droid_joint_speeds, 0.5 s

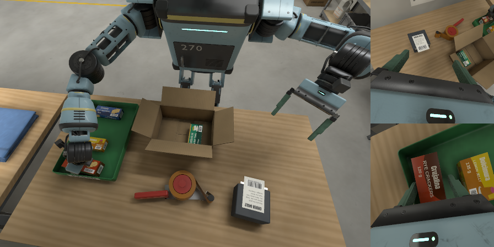R joints 103 34 -105 48 68 -80 -62, 614 -479 793, -5 -50 -86, -99 10 0, 76. L joints 84 78 -43 124 -89 63 5, 489 299 1073, 53 -44 -72, -63 -77 1, 110. Torso joints 423. Base. Camera 809 21 1520, -53 -8 -84, -13 99 -1

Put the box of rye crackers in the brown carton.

[0.00, 0.00, 0.00, 0.00, 0.00, 0.00, 0.00, 0.40, 0.00, 0.00, 0.00, 0.00, 0.00, 0.00, 0.00, 0.00, 0.000, 0.000, 0.000, 0.000]
